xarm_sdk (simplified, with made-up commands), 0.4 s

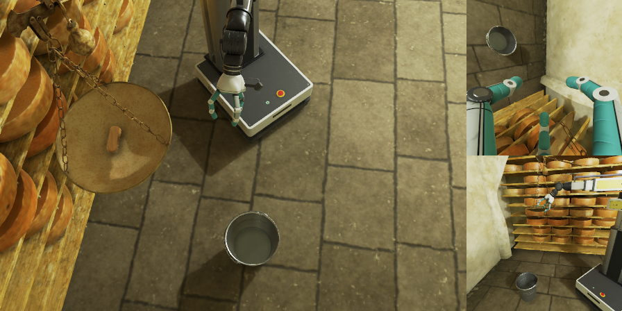R 562 -523 1139, 46 -48 -75, 10 -81 58, 80, tips 0 -48 146, 41 24 147, -42 24 147. Camera 1155 -863 2384, -35 20 -92, 60 80 -5
arm.set_servo_cartesian([562.2, -522.6, 1138.6, 142.4, -18.6, 21.1])
arm.set_gripper_position(479)
arm.move_thumb(0.0, -48.0, 146.2)
arm.move_index(41.5, 24.1, 146.5)
arm.move_middle(-41.5, 24.1, 146.5)

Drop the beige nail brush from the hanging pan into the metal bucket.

arm.set_servo_cartesian([517.3, -586.8, 1154.6, 140.5, -28.3, 7.0])
arm.set_gripper_position(481)
arm.move_thumb(0.0, -48.1, 146.1)
arm.move_index(41.8, 24.2, 146.5)
arm.move_middle(-41.9, 24.2, 146.5)
